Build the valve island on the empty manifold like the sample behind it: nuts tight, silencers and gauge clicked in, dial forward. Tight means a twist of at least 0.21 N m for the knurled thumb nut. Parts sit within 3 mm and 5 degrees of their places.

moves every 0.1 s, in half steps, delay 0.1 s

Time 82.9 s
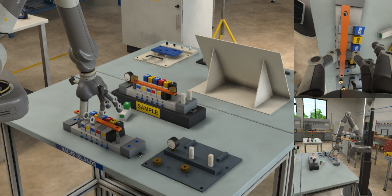C524 R444703661509599510564487576011t500482675i530594676m500516677r470596676e413543626

R500510497509500492500
R497508500507500493500
R499510499
R500512500501500499500
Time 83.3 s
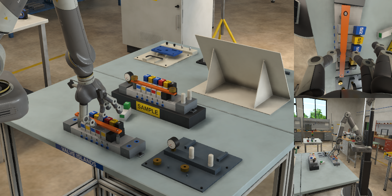C524 R444706660513598514563481575011t500482675i530594676m500516677r470596676e413544630

R500510500
R500498500
hold
hold
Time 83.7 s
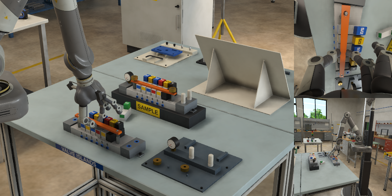C524 R444706660514598516563479575011t500482675i530594676m500516677r470596676e413544631

R500500500
R500500500499500501500
hold
Rt500517493m500473487
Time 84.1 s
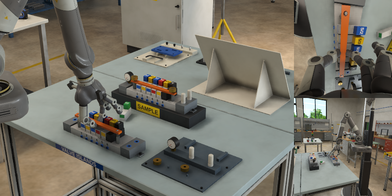C524 R444706660513598515563480575011t500482675i530594676m500516677r470596676e413544631

R499500499t500499500m500499500
R497500497t500498500m500501500
R496498496t500497500m500502500
R496494496t500497500m500502500
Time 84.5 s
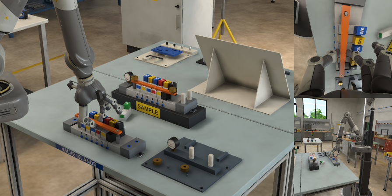C524 R444706660513598515563480575015t500480675i530594676m500518678r470596676e413544631

R496488493t500492500i500509496m500507499r500508496
R496480493t500484501i500516492m500516499r500518490
R495472494t500482501i500517491m500520499r500520488
R499472496500502500500i500516490m500513500r500518488
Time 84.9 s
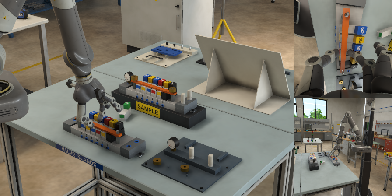C524 R443704659513598515564481575030t500473675i530602673m500526678r470603672e411542627

R503478494500506500500t500492500i500515489m500505500r500513490
R515486489499516501500i500512491
R529492481500528503500r500505496
R545496469498542504500i500504497
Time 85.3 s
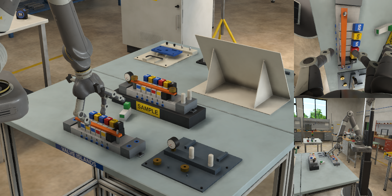C524 R443699658514598514566480572055t500461676i530619662m500539678r470621660e406540622

R557498458496556504500
R564500454496562504500
R568500453497566506500i500501499
R571500447498568507500
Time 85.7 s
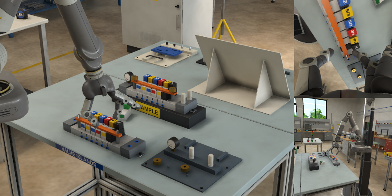C524 R454698650514599507588484545056t500460676i530624658m500539678r470625657e409541622

R571502447498568507500
R571502447498568507500
R571500450500568506500
R570500449500568506500e536524491
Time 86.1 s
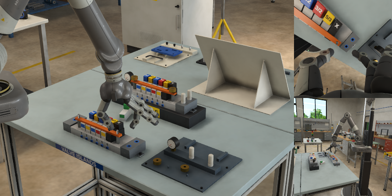C524 R471699637509600499599491488056t500460676i530623658m500539678r470625657e417545621

R571502447501568504500e539526489
R571502447501568504500e540530490
R571504447504568504500
R565514450504562502500
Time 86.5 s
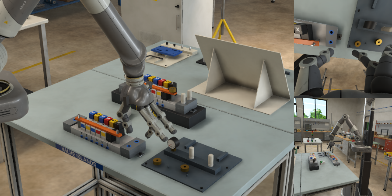C524 R487699626503600497580496440056t500460676i530623658m500539678r470625657e425551619

R558528454504556502500
R544540467503542503500
R525546482500522500500
R509540495500508497500
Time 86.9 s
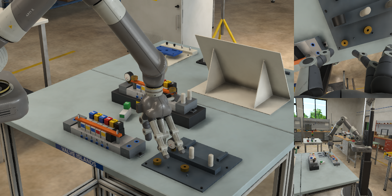C524 R499705616499600500548500412056t500460676i530623658m500539678r470625657e435561616

R501526499500502497500
R500514500
hold
hold
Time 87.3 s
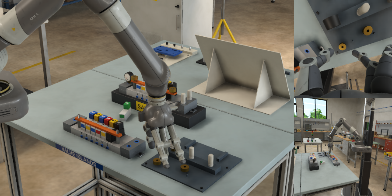C524 R501711615500600500544500410056t500460676i530623658m500539678r470625657e439565616

hold
hold
hold
R500516500t500509500m500492500
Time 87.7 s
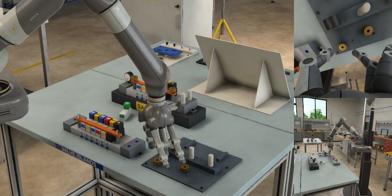C524 R501711615500600500544500410056t500460676i530623658m500539678r470625657e439565616

R500532500t500512500m500488500
R500540500t500512500m500488500
R501538501t500512500m500488500
R499528501t500502500m500498500
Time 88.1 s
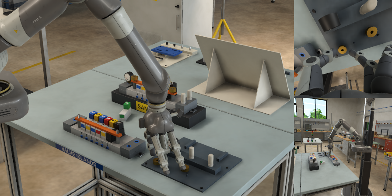C524 R501718615500600499544500410034t500470676i530623658m500528678r470625657e442568616

R499516501t500507498i500499500m500491497r500498502
Rt500501500i500502498m500495500r500500499
Rt500506498i500501499m500492498r500499501
Rt500510497i500499500m500486496r500496503
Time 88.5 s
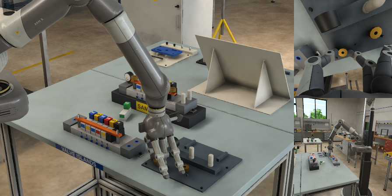C524 R500721616500600499544500410025t500474675i530620661m500522677r470623658e444571617

Rt500515495i500495504m500480492r500494505
Ri500492506r500491507
Rt500514495i500494504m500480492r500492506
Ri500496503r500492506
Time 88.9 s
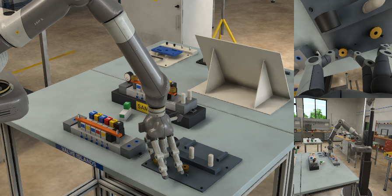C524 R500721616500600499544500410022t500476675i530611668m500521677r470615665e444571617

Rr500492505
Ri500502499r500493504
hold
R500498500r500495503
R500490500r500494503
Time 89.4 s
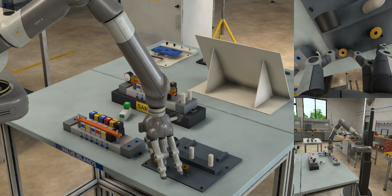C524 R500721616500600499544500410022t500476675i530608670m500521677r470605671e444571617

R500478500
R499458501500498500500
R494442503500492500500i500499500m500479492r500496502
R485432511500474500500
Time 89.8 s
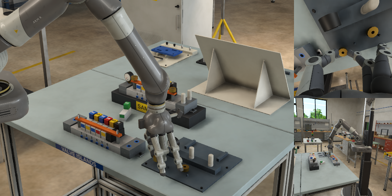C524 R500716616500600500545500411022t500476675i530609670m500521677r470599674e441568617

R475432520500454500500i500498501r500496501
R464450529501434501500i500495503
R458470531500420503500i500494504e468470481
R456484535499416501500e475478482
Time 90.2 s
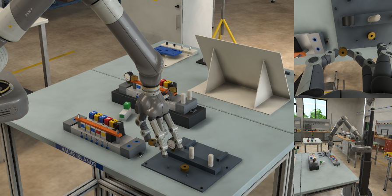C524 R495703620501600500571499430022t500476675i530606671m500521677r470595676e432557615

R455488537500416500500
R453490538501414501500i500501499
R454490535501414501500
R456490535501416501500
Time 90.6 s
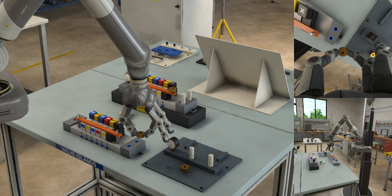C524 R486700627501600500598499480022t500476675i530601674m500521677r470595676e426552612

R455490537500416503500i500498501
R455490537499414501500
R455490537500416500500
R456492533501420501500
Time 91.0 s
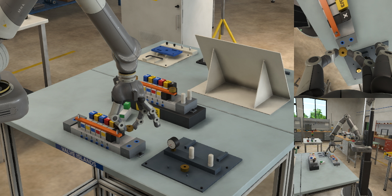C524 R475697636500600500586500552022t500476675i530601674m500521677r470595676e422549611

R459496530501428501500
R468504524500444500500
R480508519500460500500
R488510511501478501500
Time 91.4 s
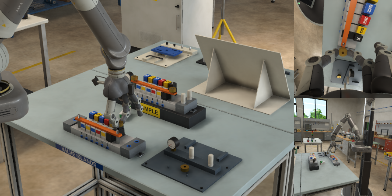C524 R467697642500600500551500586022t500476675i530600674m500521677r470595676e419547610

R496512501501492501500
R499508499
R500502500500500500500
hold
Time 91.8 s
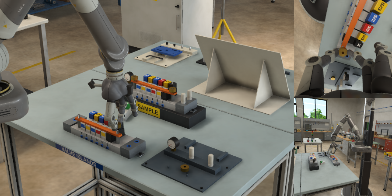C524 R465699643500600500537500593022t500476675i530600674m500521677r470595676e421548610

hold
R500500500
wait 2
R500502500
R500506500497500500500
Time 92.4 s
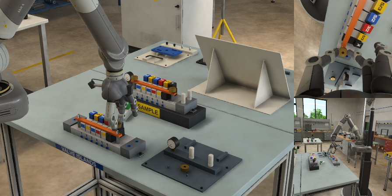C524 R465699644500600500537500593022t500476675i530600674m500521677r470595676e421548610

R500510500
R501510501
R501510499
R501510499
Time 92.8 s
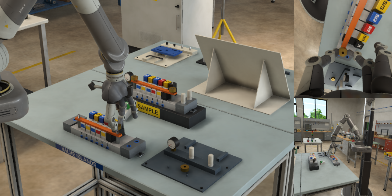C524 R465701644500600499537501593022t500476675i530600674m500521677r470595676e422549611

R500512500
R500512500
R500510500
R500506500
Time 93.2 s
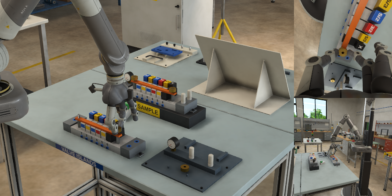C524 R465704643500600499537501593022t500476675i530600674m500521677r470595676e424551612

R500504500
hold
hold
R500504500500510500500t500520493m500470486r500501500e504504496
R499504501500526500500t500523491i500499500m500466483
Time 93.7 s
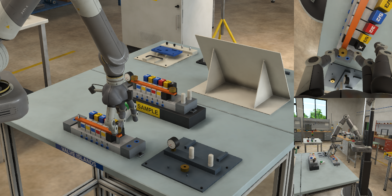C524 R465704644500600499537501593022t500476675i530600674m500521677r470595676e425551612

R499502501501558501500m500465483
R500502500500586500500i500499500r500499501
R500504500500600500500i500497501
R500502500500602500500
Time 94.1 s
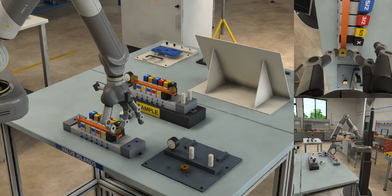C524 R465704643500600500571500571021t500476675i530599675m500521677r470596676e424550615

R500502500500602500500i500496501
R500504500500602500500
R500502500500602500500
R500502500500602500500
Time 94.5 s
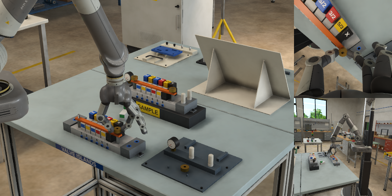C524 R465704643500600500600500501021t500476675i530595676m500520677r470595676e422549622

R501504501500602500500
R501504501499602499500
R500502500499602499500e493502534
R500502500500602500500
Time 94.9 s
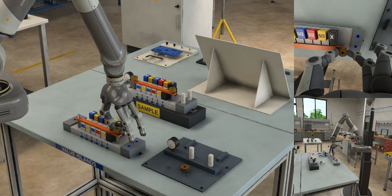C524 R465704643500600500573500431021t500476675i530594676m500520677r470595676e420548630

R500504500500602500500
R500504500500602500500
R500504500500602500500
R500504500500600500500
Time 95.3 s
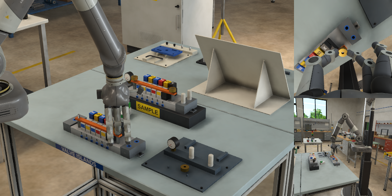C524 R465704643500600500514500401021t500476675i530594676m500520677r470595676e418548637

R500504500500600500500
R500504500499594499500
R500502500499560499500e497506520
R501502499500522500500
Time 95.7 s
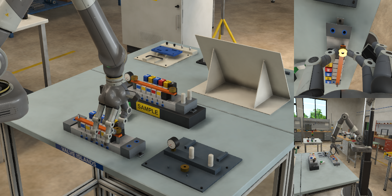C524 R465704644500600500442500418021t500476675i530594676m500520677r470595677e416549645

hold
hold
R500500500t500512496m500482493
R500496500500492500500t500499500m500499500
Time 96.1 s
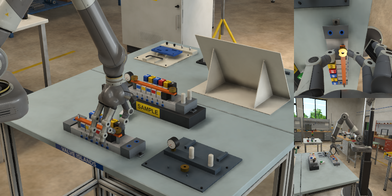C524 R465704644500600500429500430021t500476675i530594676m500521677r470595677e416549645

R500492500500452500500t500498500m500501500
R500488500500408500500t500497500m500502500
R501486499500386500500t500497500m500502500
R501488499500384500500i500502499r500502499
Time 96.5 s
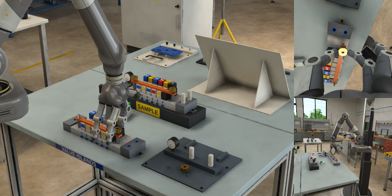C524 R465703644500600500458500409027t500474676i530594676m500523678r470595677e415548641

R501492501500384500500i500507497m500502500r500507497
R501498501500384503500t500499500i500515492m500502500r500517491
R500500500500384503500t500499500i500521488m500502500r500517490
R500500500500384500500i500519488m500502500r500515490
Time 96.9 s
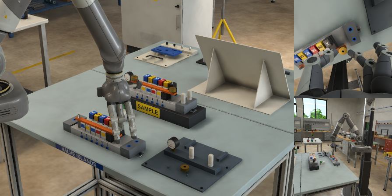C524 R465701644500600500535500406030t500472676i530598674m500525677r470599675e417547633

R500500500501386499500t500499500i500515489r500512491e510500455
R499500501501386501500i500509493r500511491
R500500500500384503500r500508493
R500502500500384500500i500503498
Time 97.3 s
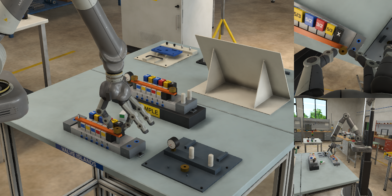C524 R465701644500600500598500479033t500471676i530621660m500527678r470619662e419547624

R500506500500386500500i500501499r500503498
R499510501500386500500
R500514500501384501500
R500512500501392501500i500503497
